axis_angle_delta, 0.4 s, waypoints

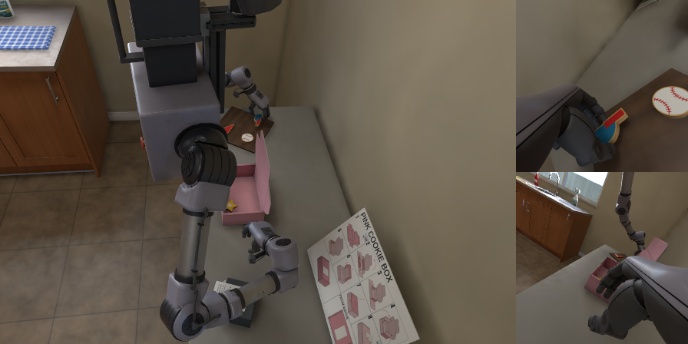R 171 -191 176, -20 21 -96, 3 98 21, 36, tips 15 21 124, 23 73 125, 5 73 125, -11 40 66, -27 38 59. L 437 515 56, 0 1 -100, -77 64 1, 31, tips 14 -22 124, 23 -70 126, 5 -67 125, -12 -42 59, -28 -39 53. Base. Camera -68 -754 1252, 25 60 -76, 95 -30 8

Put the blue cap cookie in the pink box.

right position: 0.0 0.0 0.0; gripper: 3.7; thumb: 0.0 0.0 0.0; index: 0.0 -0.1 0.0; middle: 0.0 0.0 0.0; ring: 0.0 0.0 0.0; little: 0.0 0.0 0.0
left position: -4.0 -2.2 4.3; rotation: -0.14 -0.07 -0.99 2.9; gripper: 1.6; thumb: 0.1 -0.8 -0.2; index: 0.0 0.4 -0.1; middle: 0.0 0.3 -0.1; ring: 0.0 0.1 0.1; little: 0.0 0.0 0.0
